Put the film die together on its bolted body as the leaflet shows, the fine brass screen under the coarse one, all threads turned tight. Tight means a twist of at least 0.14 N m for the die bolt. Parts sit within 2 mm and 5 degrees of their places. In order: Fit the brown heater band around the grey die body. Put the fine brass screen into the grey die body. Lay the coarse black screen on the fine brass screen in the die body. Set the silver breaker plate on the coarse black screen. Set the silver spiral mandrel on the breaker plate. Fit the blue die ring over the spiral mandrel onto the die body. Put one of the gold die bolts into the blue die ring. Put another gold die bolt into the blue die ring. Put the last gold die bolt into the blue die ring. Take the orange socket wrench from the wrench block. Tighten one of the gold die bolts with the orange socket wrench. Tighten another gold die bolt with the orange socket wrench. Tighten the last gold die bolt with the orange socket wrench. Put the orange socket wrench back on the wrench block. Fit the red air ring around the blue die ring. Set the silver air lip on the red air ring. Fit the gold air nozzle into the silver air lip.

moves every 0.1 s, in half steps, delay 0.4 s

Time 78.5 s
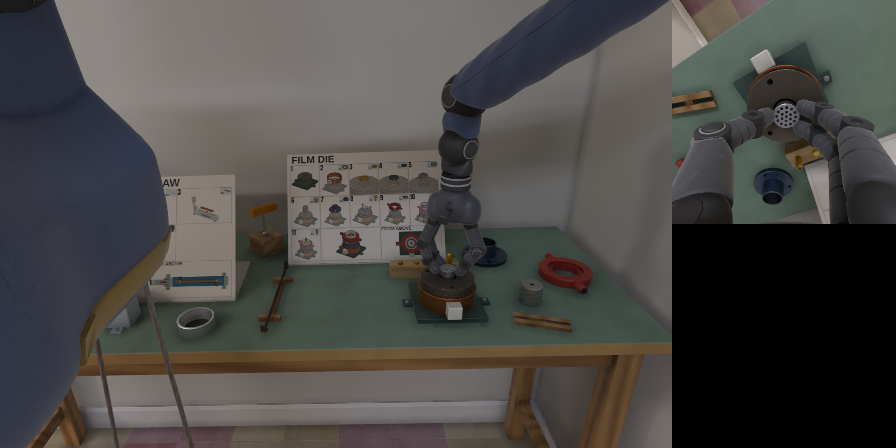C524 R557623469500600500415500553026t500476676i515525678m485524678e596478386

hold
hold
hold
hold
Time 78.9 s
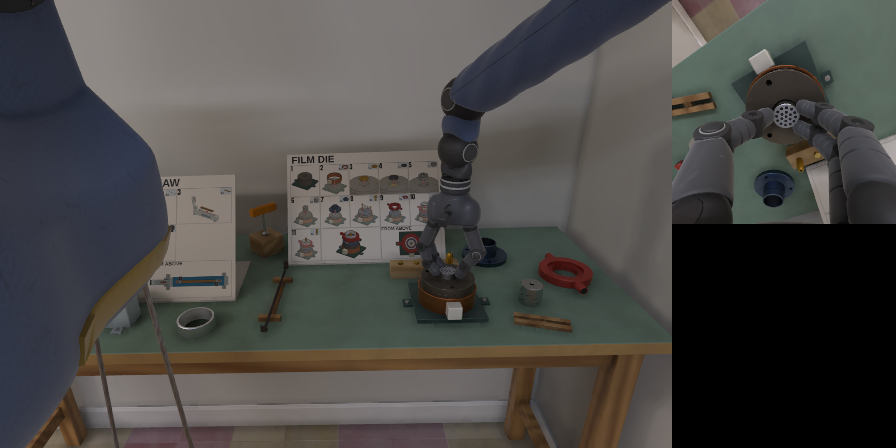C524 R557623469500600500415500553026t500476676i515525678m485524678e596478386

Rt500508498i500493498m500494498
Rt500503499i500497499m500498499
Rt500499500i500501500m500501500
Rt500498500i500502500m500502500
Rt500497500i500503500m500503500
Rt500496500i500504500m500504500
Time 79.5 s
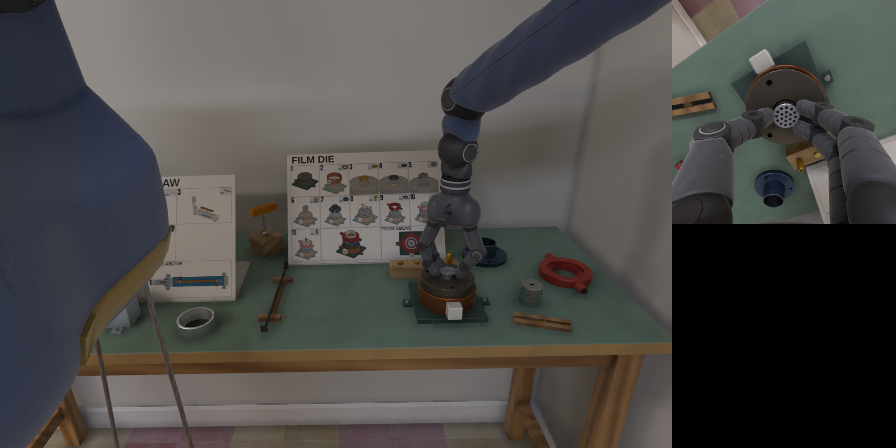C524 R557623469500600500415500553026t500475677i515525678m485523678e596478386

Rt500496500i500502500
Ri500501500
Rm500502500
R498486498
